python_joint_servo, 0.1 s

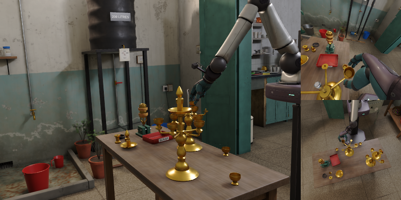R joints 11 32 -4 114 107 -35 -21, 500 -218 229, 37 -6 -93, -20 -98 -1, 49, tips 15 15 124, 24 79 125, 6 79 126, -10 40 64, -22 40 57. Torso joints 735. Base. Camera 1190 1016 462, -34 -93 -15, -94 35 -5
arm.servo_j([0.184, 0.562, -0.067, 1.983, 1.863, -0.616, -0.375])
arm.gripper.move(0.049)
arm.move_thumb(0.015, 0.015, 0.124)
arm.move_index(0.024, 0.079, 0.125)
arm.move_middle(0.006, 0.079, 0.126)
arm.move_ring(-0.010, 0.040, 0.064)
arm.move_little(-0.022, 0.040, 0.057)
torso.move(0.735)
base.move(0.000, 0.000, 0.000)

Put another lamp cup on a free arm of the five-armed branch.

arm.move_thumb(0.015, 0.014, 0.124)
arm.move_ring(-0.010, 0.040, 0.066)
arm.move_little(-0.021, 0.039, 0.059)
